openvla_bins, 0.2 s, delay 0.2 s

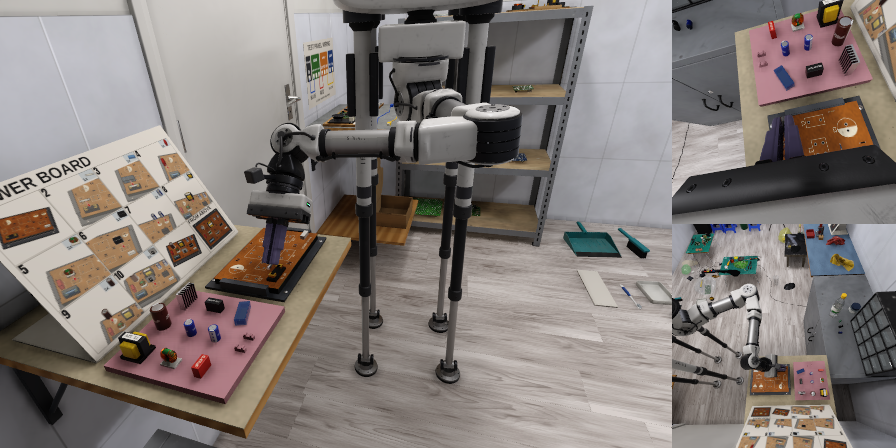R -121 63 706, -15 98 -15, -95 -10 31, 5. Base. Camera 437, -6 -88 -47

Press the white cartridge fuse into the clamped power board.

128 129 130 128 128 128 0 128 128 128
